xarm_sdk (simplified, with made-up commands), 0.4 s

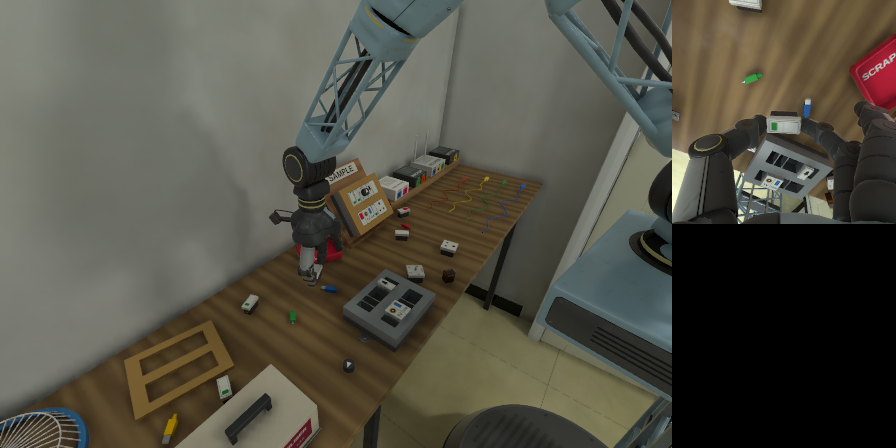R 609 352 916, 0 0 -100, 59 -81 0, 41, tips 0 -33 176, 30 99 174, 0 31 178, -30 106 171. Camera 87 687 1431, 67 -52 -53, -62 -79 -2
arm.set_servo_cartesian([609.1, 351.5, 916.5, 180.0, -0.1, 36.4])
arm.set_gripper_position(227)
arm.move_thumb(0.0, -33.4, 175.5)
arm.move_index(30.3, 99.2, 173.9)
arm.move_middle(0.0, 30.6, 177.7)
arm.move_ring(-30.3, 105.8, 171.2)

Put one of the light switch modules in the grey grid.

arm.set_servo_cartesian([548.4, 321.0, 915.9, 180.2, 0.1, 75.4])
arm.set_gripper_position(146)
arm.move_thumb(0.0, -25.9, 173.6)
arm.move_index(30.3, 95.7, 176.1)
arm.move_middle(0.0, 18.9, 174.8)
arm.move_ring(-30.3, 100.8, 174.2)
